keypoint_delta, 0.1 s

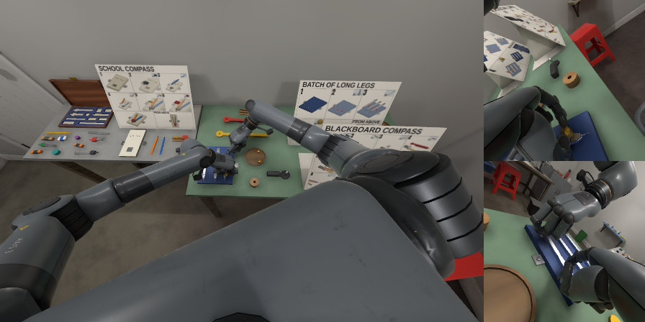R -22 676 434, -13 99 -8, -85 -15 -51, 0, tips 35 77 94, 30 110 120, 6 40 65, -13 37 60. L -68 672 301, -1 100 -1, -99 -1 -16, 2, tips 16 -32 108, 25 -57 109, 6 -45 64, -14 -43 57. Base. Head -24 61. Camera 696, 0 88 48, 100 0 0

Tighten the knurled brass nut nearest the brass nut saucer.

R500502500506502503498501498t500500500i501496502m500500500r500500500 L499501499506500496494500505t502493498i499506497m500500500r500500500 B500500500
